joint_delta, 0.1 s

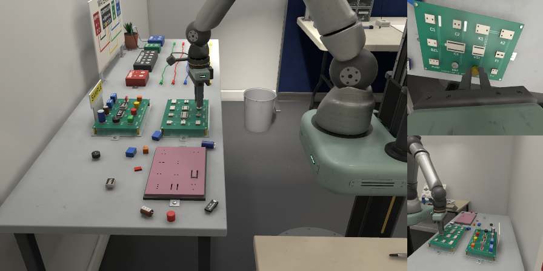R joints 26 28 1 117 -1 35 -38, 450 -186 60, 0 0 -100, 26 -97 0, 17. Torso joints 448. Base. Camera 409 906 559, 2 -87 -50, -100 -2 0

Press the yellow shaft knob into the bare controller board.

R500505500501500494500483 B500500500
